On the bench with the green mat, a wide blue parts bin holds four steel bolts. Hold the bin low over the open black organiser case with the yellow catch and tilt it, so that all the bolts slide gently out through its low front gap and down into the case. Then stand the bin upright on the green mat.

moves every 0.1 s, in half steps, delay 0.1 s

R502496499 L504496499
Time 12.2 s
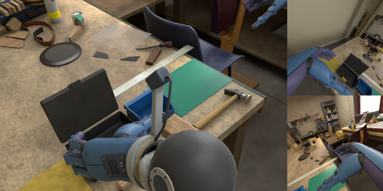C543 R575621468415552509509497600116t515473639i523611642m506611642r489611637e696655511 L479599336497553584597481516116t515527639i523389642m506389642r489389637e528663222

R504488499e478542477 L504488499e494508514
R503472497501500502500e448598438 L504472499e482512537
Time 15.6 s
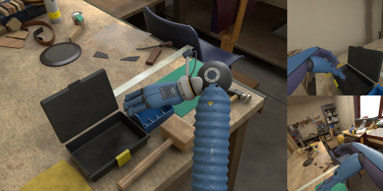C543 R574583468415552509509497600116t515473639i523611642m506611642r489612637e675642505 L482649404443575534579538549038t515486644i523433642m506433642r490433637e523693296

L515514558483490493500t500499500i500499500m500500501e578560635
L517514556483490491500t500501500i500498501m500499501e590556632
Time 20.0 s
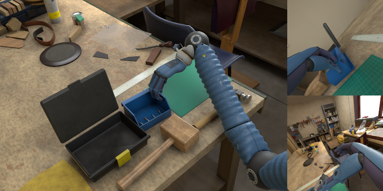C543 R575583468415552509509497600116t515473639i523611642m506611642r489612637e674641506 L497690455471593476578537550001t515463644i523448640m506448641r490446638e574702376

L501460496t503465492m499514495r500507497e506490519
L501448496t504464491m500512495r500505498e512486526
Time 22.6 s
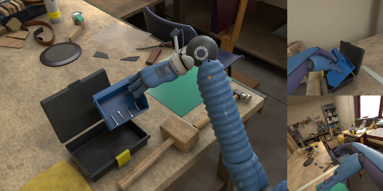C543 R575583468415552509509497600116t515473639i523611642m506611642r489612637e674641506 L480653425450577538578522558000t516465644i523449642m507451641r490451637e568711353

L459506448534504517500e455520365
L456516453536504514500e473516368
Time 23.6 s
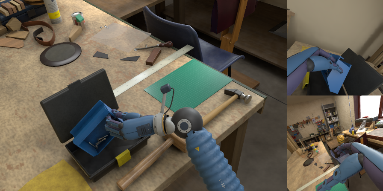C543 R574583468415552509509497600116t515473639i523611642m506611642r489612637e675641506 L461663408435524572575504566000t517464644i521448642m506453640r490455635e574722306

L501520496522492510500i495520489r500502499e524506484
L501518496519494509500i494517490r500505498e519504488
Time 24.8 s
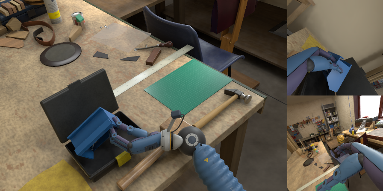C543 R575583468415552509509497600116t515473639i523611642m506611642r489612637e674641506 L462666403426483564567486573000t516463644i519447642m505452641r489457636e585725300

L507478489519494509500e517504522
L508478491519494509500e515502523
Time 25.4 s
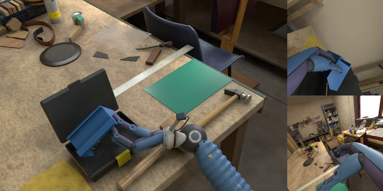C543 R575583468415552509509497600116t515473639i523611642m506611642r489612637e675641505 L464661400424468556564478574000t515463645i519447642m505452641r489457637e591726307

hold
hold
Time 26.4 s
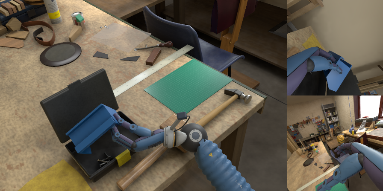C543 R575583468415552509509497600116t515473639i523611642m506611642r489612637e675641506 L464661401424468556564478574000t515464644i519448642m505452641r490456636e591726308

L499494502484506496500
L498496507477506492500
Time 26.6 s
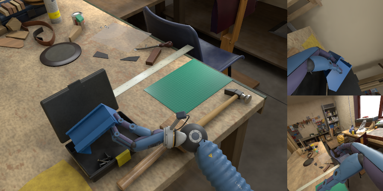C543 R575583468415552509509497600116t515473639i523611642m506611642r489612637e675641505 L464661401424471559565480574000t515464644i519448642m505452641r490456636e591726306

L497496509471508488500e456492473
L495494512469510486500e444488467
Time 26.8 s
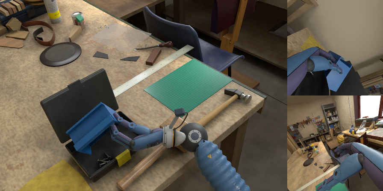C543 R575583468415552509509497600116t515473639i523611642m506611642r489612637e675641506 L464662403425479563566485574000t515464644i519448642m505452641r490456636e588725304

L497492511467512487500e440484468
L500492515465512488500e440482474
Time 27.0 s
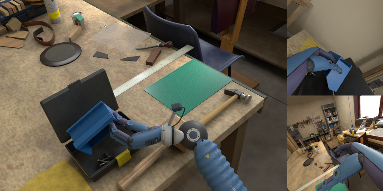C543 R575583468415552509509497600116t515473639i523611642m506611642r489612637e675641506 L463662404427491567568490573000t515464644i519448642m505452641r490456636e582724301

L505492517465510488500e440482481
L508492519465510488500e440480489
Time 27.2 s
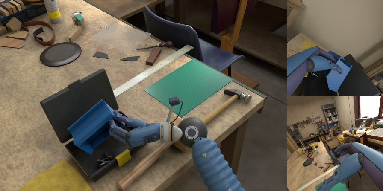C543 R575583468415552509509497600116t515473639i523611642m506611642r489612637e675641506 L463662406430504571571496571000t515464644i519448642m505452641r490456636e576722298

L511490524465510488500e441480497
L516488526465510488500t496466491m500508496e442478507
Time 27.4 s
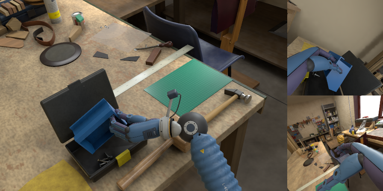C543 R574583468415552509509497600116t515473639i523611642m506611642r489612637e675641506 L464663409432516572573502568000t515464644i519448642m505452641r490456636e570720296

L524488530465510488500e446480516
L531488532465508488500e449480526
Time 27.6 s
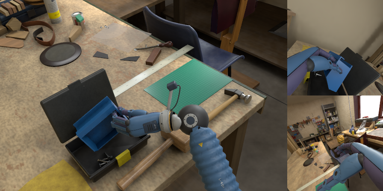C543 R574583468415552509509497600116t515473639i523611642m506611642r489612637e674641506 L466663412436529571576507565000t515464644i519448642m505452641r490456636e564718297

L539486540465508490500e455482539
L547484546464508490500e459484552
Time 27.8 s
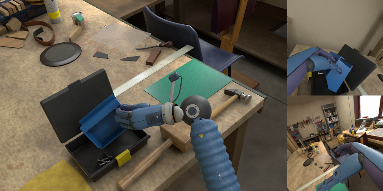C543 R574583468415552509509497600116t515473639i523611642m506611642r489612637e675641506 L470662415439541568578512562000t514464643i519447642m506452641r490456636e558716300

L560484553464508490500e466484567
L572484558464506492500e472484580
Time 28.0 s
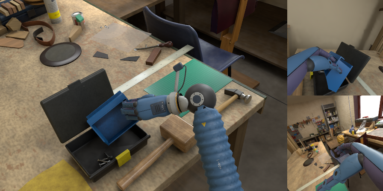C543 R574583468415552509509497600116t515473639i523611642m506611642r489612637e675641506 L476662420443552564580517558000t514464643i519448642m506452641r490456636e554714305

L580484566464506492500e479484590
L586486570464506492500e486482598
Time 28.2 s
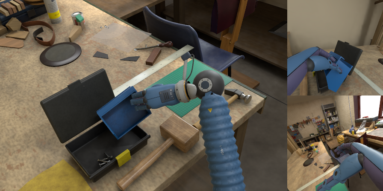C543 R574583468415552509509497600116t515473639i523611642m506611642r489612637e674641506 L484661427446562557582522553000t514464643i519448642m506452641r490456636e551713313

L585490575465504494500e515490612
L584496577465504494500e539496622
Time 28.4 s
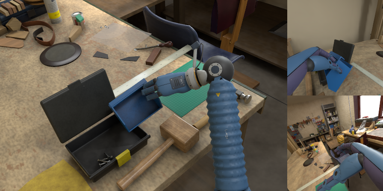C543 R575583468415552509509497600116t515473639i523611642m506611642r489612637e674641506 L493661434449570549583527549000t514464643i519448642m506452641r490456636e550711323

L583502580464504492500e532488614
L579504581465504494500e514476602
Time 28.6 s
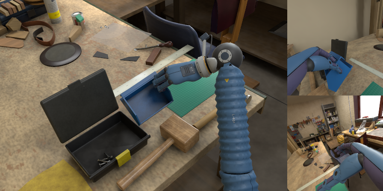C543 R575583468415552509509497600116t515473639i523611642m506611642r489612637e674641506 L502662442451578540585531544000t514464643i519448642m506452641r490456636e554711336

L573508582465502494500t497466493i500523488e510470595
L571516583465502494500e527472596
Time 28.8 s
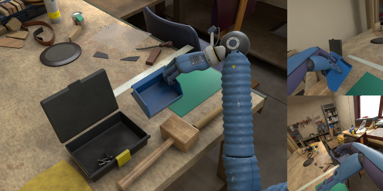C543 R575583468415552509509497600116t515473639i523611642m506611642r489612637e674641506 L511663451453583529586535538000t514464643i519448642m506452641r490456636e556708347

L570518585467502493500e564482600
L568524586467502493500i501525487e591488600
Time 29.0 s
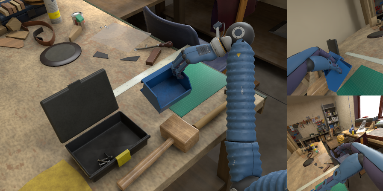C543 R575583468415552509509497600116t515473639i523611642m506611642r489612637e674641506 L518666459455588518587537533000t514464644i516448642m505452641r490456636e558705358

L568526586467502493500e597486594
L565530583469502495500i500524488r500504497e590480584
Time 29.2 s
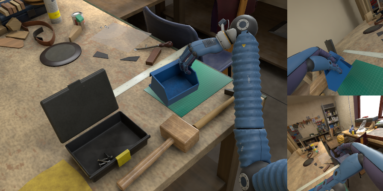C543 R575583468415552509509497600116t515473639i523611642m506611642r489612637e674641506 L526669468458590507588539528000t514465644i521449642m506452641r490455637e568704369

L556544575474502495500t499463492i496515492r501509494e572480564
L545560559478502496500i496512494r501511494e550486541
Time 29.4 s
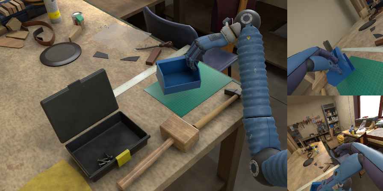C543 R575583468415552509509497600116t515473639i523611642m506611642r489612637e674641506 L533673477460591497589540523000t513466644i524452641m506451642r489451638e578701378

L527562534487502498500t501463492i496514493r501510494e523496514
L512552511i497517491e500504494
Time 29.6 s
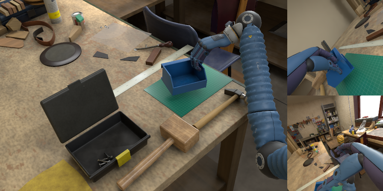C543 R575583468415552509509497600116t515473639i523611642m506611642r489612637e674641506 L538680483461591489589540519000t514465644i523449642m506451642r489452637e583700383

L502534499500500500500e490506488
L499518496e494504494
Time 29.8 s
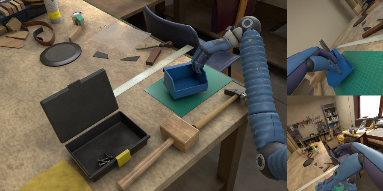C543 R575583468415552509509497600116t515473639i523611642m506611642r489612637e674641505 L538686483461591489589541519000t514465644i523449642m506451642r489452637e583700382

L499504498
hold
